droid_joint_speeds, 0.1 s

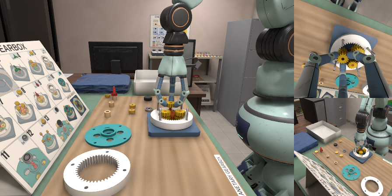R joints -21 11 130 -5 32 -65, 319 131 81, 0 0 -100, -2 100 0, 25, tips 0 -21 145, 17 10 146, -18 10 145. Torso joints 270. Base. Camera 286 726 288, 18 -93 -31, -98 -19 1

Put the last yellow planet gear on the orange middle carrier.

[0.00, 0.05, 0.01, -0.01, -0.06, 0.01, 0.93, 0.000, 0.000, 0.000, 0.000, 0.000, 0.000, 0.000, 0.000, 0.000, 0.000, 0.000, 0.000, 0.00]
